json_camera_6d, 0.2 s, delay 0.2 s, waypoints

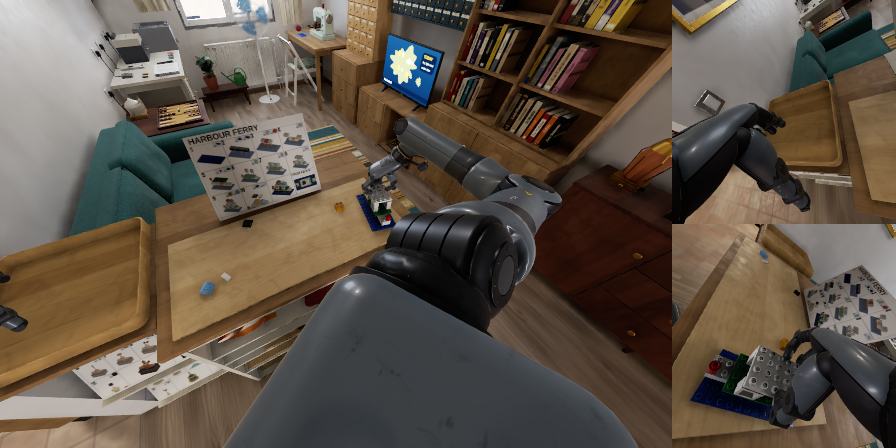R 153 -117 807, 5 63 78, -100 7 1, 29, tips 16 16 108, 27 78 108, 6 45 64, -14 43 57. L -519 121 347, 0 63 78, 85 41 -34, 96, tips 17 13 122, 29 -106 123, 6 -107 125, -18 -107 121. Base. Head -58 51. Camera 658, 0 -63 -77
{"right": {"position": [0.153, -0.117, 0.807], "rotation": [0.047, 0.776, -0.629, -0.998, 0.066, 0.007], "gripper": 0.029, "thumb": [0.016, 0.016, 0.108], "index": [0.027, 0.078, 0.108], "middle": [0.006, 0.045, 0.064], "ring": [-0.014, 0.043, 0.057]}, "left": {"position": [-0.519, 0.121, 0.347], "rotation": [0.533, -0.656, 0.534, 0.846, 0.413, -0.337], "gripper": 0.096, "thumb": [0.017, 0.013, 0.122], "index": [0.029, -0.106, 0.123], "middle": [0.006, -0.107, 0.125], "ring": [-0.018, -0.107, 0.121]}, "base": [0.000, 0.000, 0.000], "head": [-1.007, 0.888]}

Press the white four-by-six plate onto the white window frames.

{"right": {"position": [0.153, -0.114, 0.817], "rotation": [0.065, 0.774, -0.630, -0.995, 0.101, 0.023], "gripper": 0.015, "thumb": [0.018, 0.022, 0.107], "index": [0.027, 0.072, 0.108], "middle": [0.006, 0.045, 0.065], "ring": [-0.013, 0.043, 0.057]}, "left": {"position": [-0.519, 0.120, 0.348], "rotation": [0.533, -0.655, 0.535, 0.846, 0.413, -0.338], "gripper": 0.096, "thumb": [0.017, 0.013, 0.122], "index": [0.029, -0.106, 0.123], "middle": [0.006, -0.107, 0.125], "ring": [-0.018, -0.107, 0.121]}, "base": [0.000, 0.000, 0.000], "head": [-1.007, 0.888]}
